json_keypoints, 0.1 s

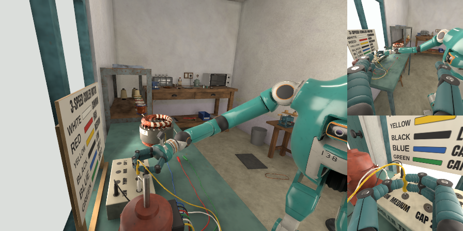R 704 -420 96, 98 16 -9, 16 -99 3, 3, tips 0 -11 129, 12 9 130, -12 9 130. L 460 123 308, -15 -99 -7, -99 16 -3, 126, tips 0 75 145, 12 -74 147, -12 -74 147. Camera 885 -20 405, -61 -74 -29, -78 63 3
{"right": {"points": [586.5, -438.5, 107.7, 702.5, -408.2, 95.9, 706.3, -431.0, 96.7], "thumb": [0.0, -11.2, 129.0], "index": [11.5, 8.6, 129.9], "middle": [-11.5, 9.4, 130.5]}, "left": {"points": [478.3, 241.0, 315.9, 387.6, 134.2, 305.3, 531.8, 111.2, 309.8], "thumb": [0.0, 75.2, 145.4], "index": [11.5, -74.1, 146.5], "middle": [-11.5, -74.1, 146.5]}}

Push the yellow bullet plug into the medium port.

{"right": {"points": [586.5, -439.9, 102.5, 702.9, -411.1, 91.0, 706.1, -430.8, 91.7], "thumb": [0.0, 2.5, 119.8], "index": [11.5, -2.0, 123.5], "middle": [-11.5, -3.3, 123.2]}, "left": {"points": [478.3, 240.9, 315.9, 387.6, 134.1, 305.3, 531.8, 111.1, 309.8]}}
